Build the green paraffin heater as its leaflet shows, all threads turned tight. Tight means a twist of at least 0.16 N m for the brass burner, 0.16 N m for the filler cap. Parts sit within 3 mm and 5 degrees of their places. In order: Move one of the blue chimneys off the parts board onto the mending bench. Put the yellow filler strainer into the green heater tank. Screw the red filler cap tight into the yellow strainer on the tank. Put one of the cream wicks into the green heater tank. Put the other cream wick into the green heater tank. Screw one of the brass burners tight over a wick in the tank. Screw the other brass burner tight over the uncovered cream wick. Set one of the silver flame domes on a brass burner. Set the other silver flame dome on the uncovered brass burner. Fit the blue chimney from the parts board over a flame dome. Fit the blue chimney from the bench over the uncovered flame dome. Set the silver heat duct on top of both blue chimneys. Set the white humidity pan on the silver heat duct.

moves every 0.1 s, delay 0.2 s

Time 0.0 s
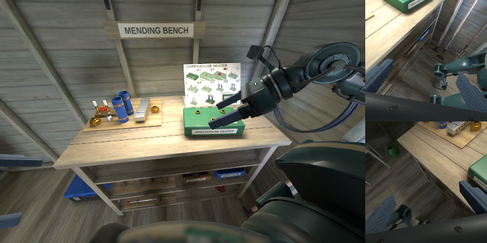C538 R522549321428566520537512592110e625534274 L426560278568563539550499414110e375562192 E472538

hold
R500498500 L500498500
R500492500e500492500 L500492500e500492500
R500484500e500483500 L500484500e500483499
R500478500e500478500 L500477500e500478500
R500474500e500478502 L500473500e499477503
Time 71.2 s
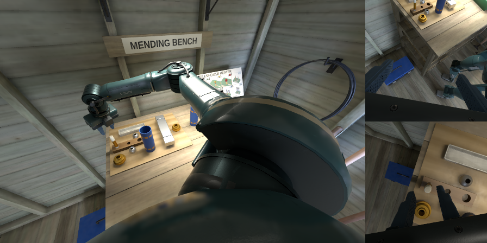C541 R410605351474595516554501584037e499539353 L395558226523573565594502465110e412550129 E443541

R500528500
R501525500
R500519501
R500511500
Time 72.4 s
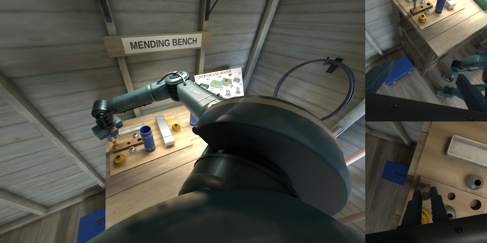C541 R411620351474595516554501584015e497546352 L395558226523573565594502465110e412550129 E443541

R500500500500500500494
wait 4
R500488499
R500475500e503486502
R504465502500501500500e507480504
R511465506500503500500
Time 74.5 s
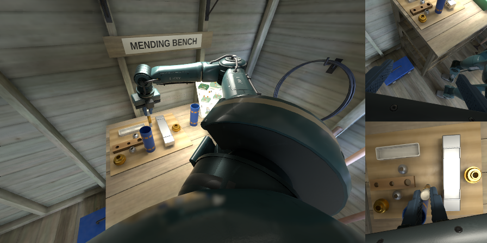C541 R459593372484596525585500553015e541536357 L395559226523573565594502465110e412550129 E443541

R551496513499513500500
R553497512500513500500
R553497511500513499500
R552497510500513499500
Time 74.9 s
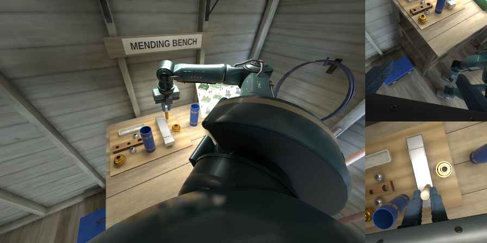C541 R481591378489596527593500536015e560538351 L395559226523573565594502465110e412550129 E443541

R553498510500513500500
R553498509500513500500
R554499508500513500500e531509471
R554499507501513499500e529510470
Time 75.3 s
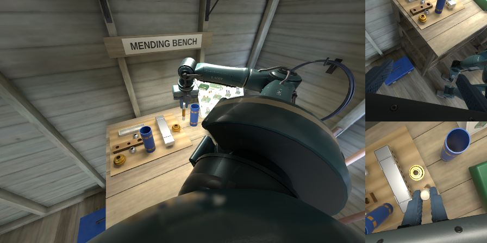C541 R501590382494596529598500520015e576541342 L395559226523573565594502465110e412550129 E443541

R553500505501513499500e526509470
R554501504500513499500e523507470
R554502504500513500500e520507470
R553503503501513500500
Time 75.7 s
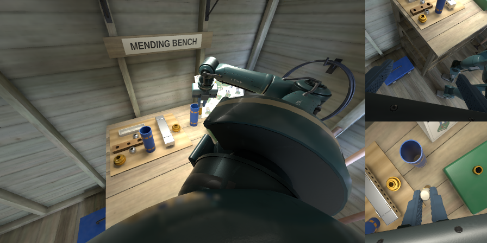C541 R527589386501595530600499498015e588544329 L395559226523573565594502465110e412549129 E443541

R553506501501513500500
R550508500501512499500
R538511499501509499500e509506479
R525512499500505499500e505506487
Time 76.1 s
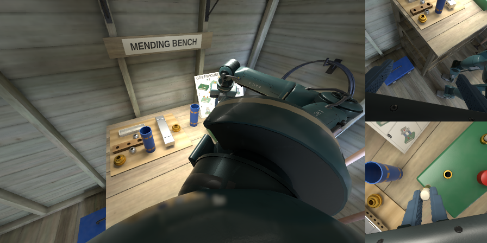C541 R550591387507595530598500479015e596547316 L395559226523573565594502465110e412550129 E443541

R511508500500502500500
R503503500500501500500
hold
hold
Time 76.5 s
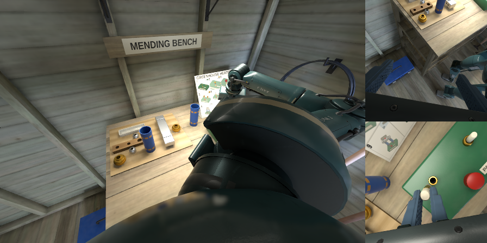C541 R559595387510595530596499473015e599548310 L395559226523573565594502465110e412550129 E443541

R508504503
R515508506
R513511505
R505512502
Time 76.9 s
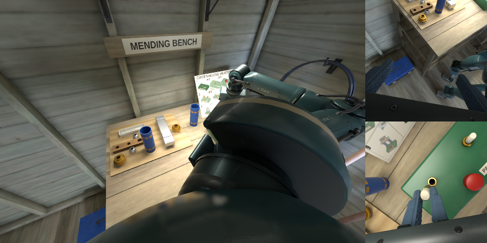C541 R561596388510595530596499473015e599548309 L395559226523573565594502465110e412550129 E443541

R501512500
R501511500
R500514500
R500517500
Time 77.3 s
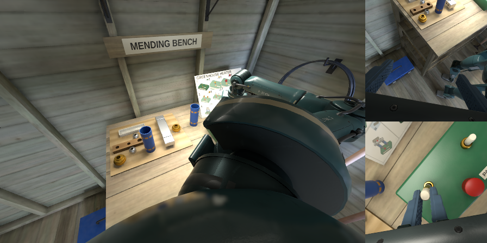C541 R563601388510595530596499473015e599548309 L395559226523573565594502465110e412550129 E443541

R500518500e499506500
R500516500
R499510500
hold
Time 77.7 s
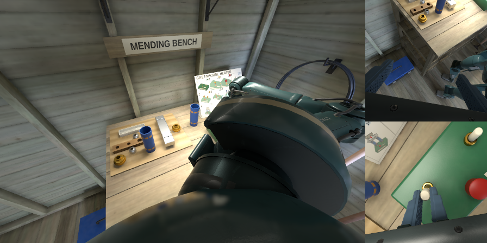C541 R564608388510595530596499473015e599550309 L395559226523573565594502465110e412550129 E443541

R500500500
hold
R500501500
R500507500
R500513500
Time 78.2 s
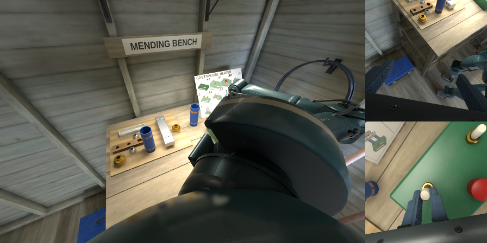C541 R564610389510595530596499473015e599550309 L395559226523573565594502465110e412550129 E443541

R500517500
R500519500
R500518500
R500514500e499505501
